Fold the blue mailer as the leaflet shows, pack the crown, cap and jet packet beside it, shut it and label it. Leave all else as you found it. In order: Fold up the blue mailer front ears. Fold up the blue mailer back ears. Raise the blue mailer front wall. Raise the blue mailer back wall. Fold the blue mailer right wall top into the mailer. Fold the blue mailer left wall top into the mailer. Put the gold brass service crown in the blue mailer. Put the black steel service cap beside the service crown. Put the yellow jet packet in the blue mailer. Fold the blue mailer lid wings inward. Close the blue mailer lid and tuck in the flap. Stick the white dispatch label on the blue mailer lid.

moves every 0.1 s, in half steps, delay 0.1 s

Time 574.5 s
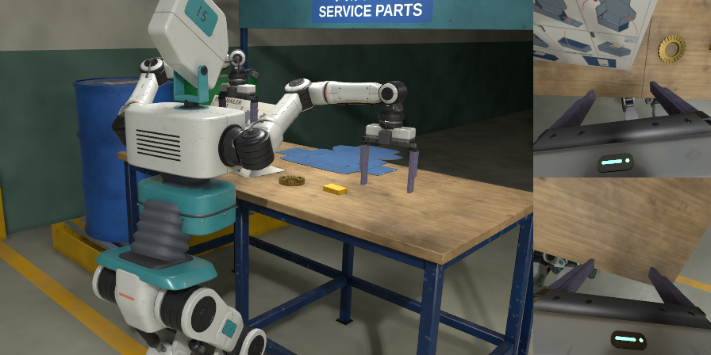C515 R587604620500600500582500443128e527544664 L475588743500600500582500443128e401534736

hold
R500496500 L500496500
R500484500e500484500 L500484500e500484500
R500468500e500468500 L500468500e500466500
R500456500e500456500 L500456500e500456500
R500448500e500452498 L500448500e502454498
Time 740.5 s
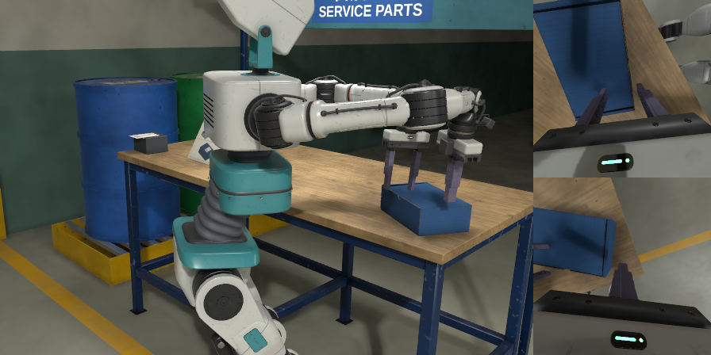C515 R622604589497599510525511404000e581533521 L601612641493600498403492476068e549545691

L509468510502500494500e494472508
L521434523503500488460e491456515
L542430538503500488460
L561448547502500494460
L571462552500500500463
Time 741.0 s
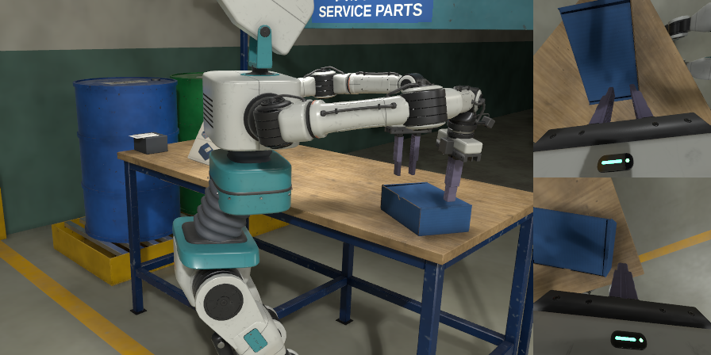C515 R622604589497599510525511404000e581533521 L610599648500600500403500476018e548538691

L567466549
L542478530
hold
R500500500
hold
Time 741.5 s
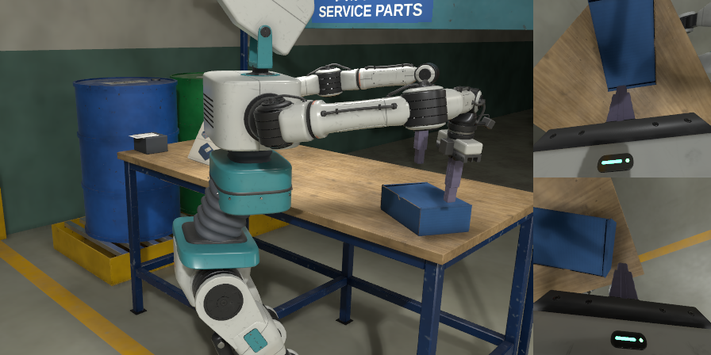C515 R622604589497599510525511404000e581533521 L619594655499600500403499476000e550536684

R498500498498500498513 L498500500
R491492486490502493500 L478500495
R481484473479502485525 L455500490
R476480467475502481500 L443500491e477494553
R476480467475502483513 L443500491
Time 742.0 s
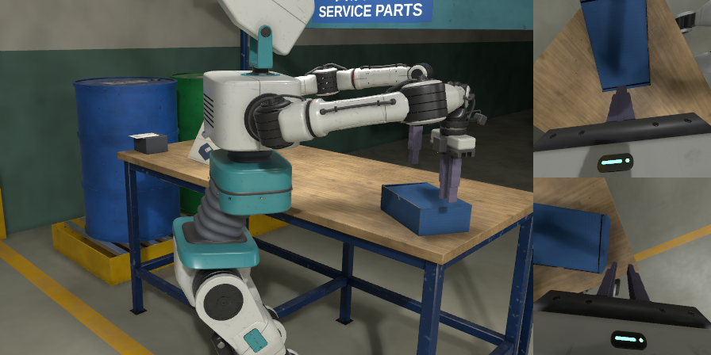C515 R618601584507600498524496403025e579529519 L611594654500600500403500476000e547536693

R478482469475502483500 L443500491
R476482469475502483512 L443502489
R474478467473502483500 L443500489
R476480469475502483500 L447500491
R487488483485500491500 L468500494
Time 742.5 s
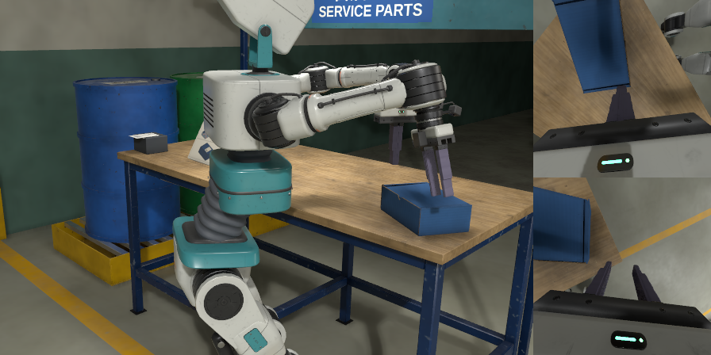C515 R612596576523594475520470407050e578522521 L596594651500600500403500476000e542536703

L488500499
R502500498
R500500500500500500500
hold
hold
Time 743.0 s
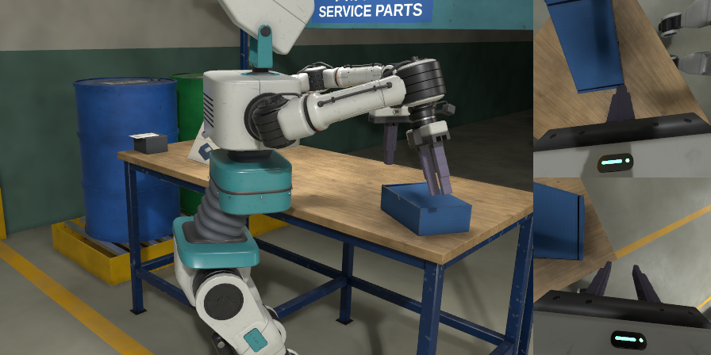C515 R611595575524593473519468407050e578521521 L594594651500600500403500476000e541536703

hold
B500500502
B500500507
B500500513
B500500519
B500500524
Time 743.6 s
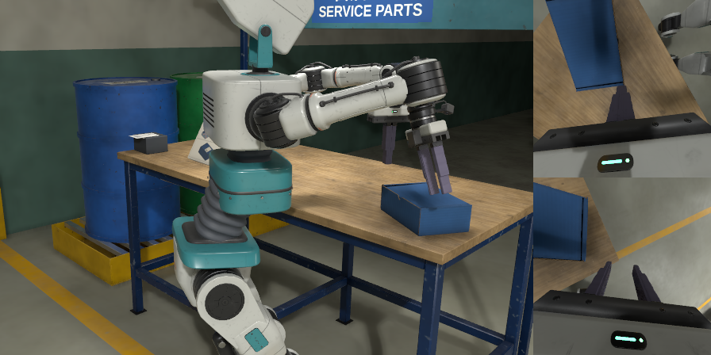C515 R612595579525593473522468408050e580521525 L593594654500600500404500473000e538536705

R500500502 B500500529
B500500533
B500500538
B500500543
B500500548
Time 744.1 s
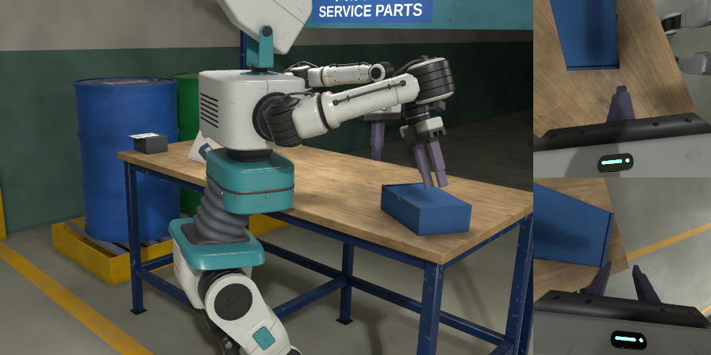C515 R614595595528593477533468411050e589521539 L585594667500600500408500461000e523536712

L498500502 B500500552
B500500557
R500500502 B500500561
B500500564
B500500567
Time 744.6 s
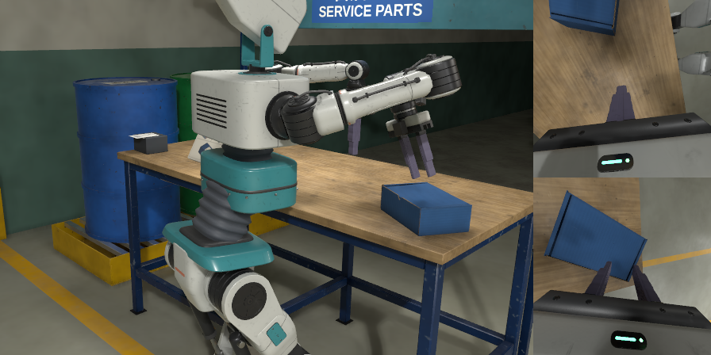C515 R611595624532593483551468420050e600521565 L568594688500600500418500443000e497536719

B500500571
B500500574
B500500576
B500500578
B500500581
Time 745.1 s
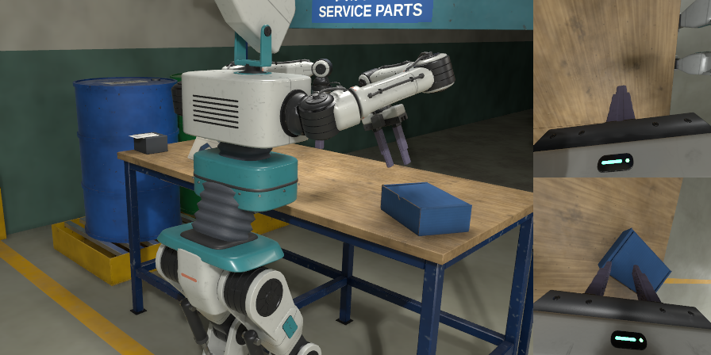C515 R600595659535593492571468438050e605521600 L540594709500600500437500423000e463536719

B500500583
B500500584
B500500584
B500500585
B500500586
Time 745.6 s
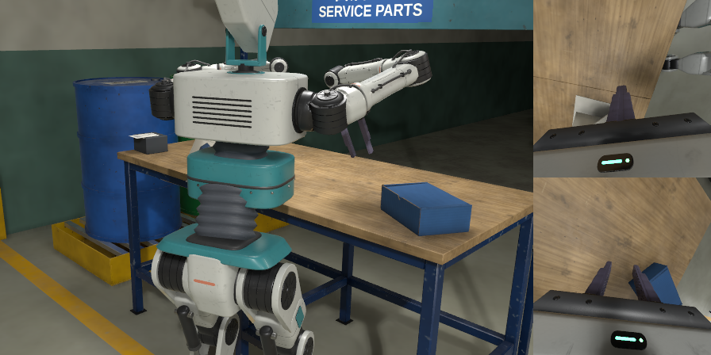C515 R575595693536593504587468463050e598521639 L503594722500600500464500407000e426536707

L498500500 B500500587
B500500586
B500500585
B500500584
B500500583
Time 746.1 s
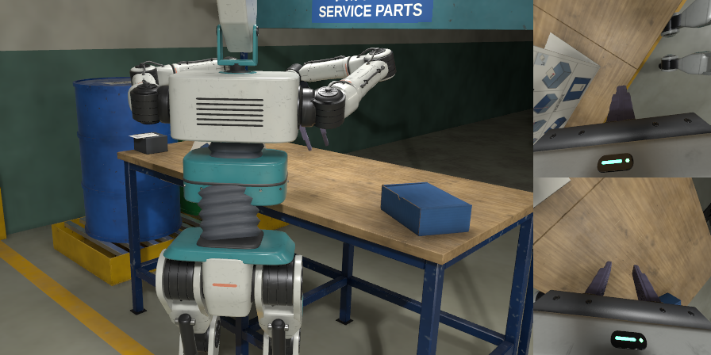C515 R539595719533593515594468493050e579521675 L462594723500600500496500400000e394536684

B500500581
B500500579
B500500577
B500500575
B500500572
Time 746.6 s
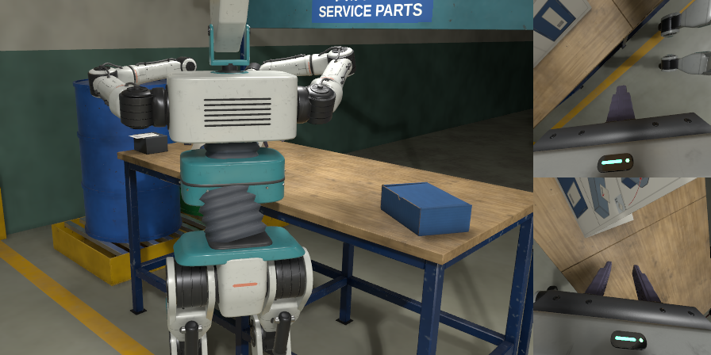C515 R501595731527593524592468521050e553521701 L426594712500600500526500404000e373536655

B500500569
B500500566
L502500502 B500500562
B500500558
B500500554
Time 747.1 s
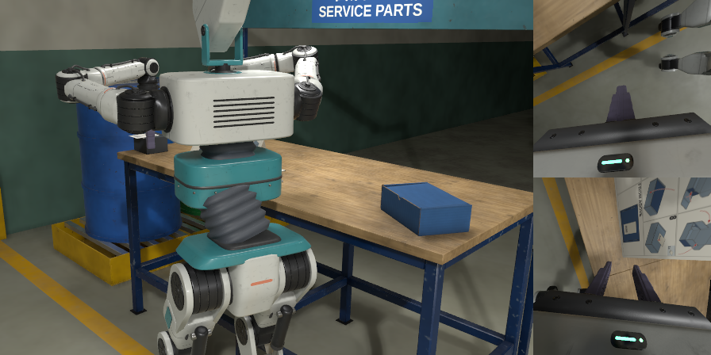C515 R467595732520593530584468544050e526521715 L399594695500600500550500413000e363536627

B500500549
B500500545
B500500540
R502500500 B500500536
B500500531
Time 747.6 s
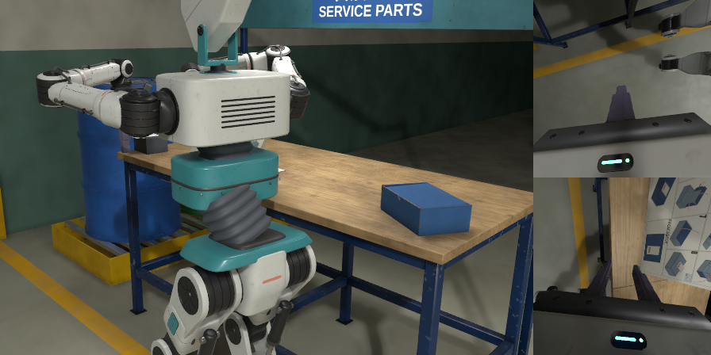C515 R444595728514593533575468558050e506521721 L384594679500600500564500423000e360536607

B500500525
R500500502 B500500520
B500500515
R502500502 L502500502 B500500510
R502500500
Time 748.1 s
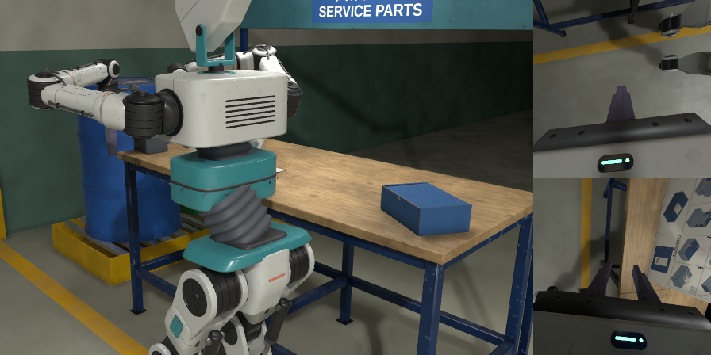C515 R434595725511593534570468564050e498521723 L378594671500600500570500429000e360536599

B504500501
B511500500
B521500500
B531500500
B540500500
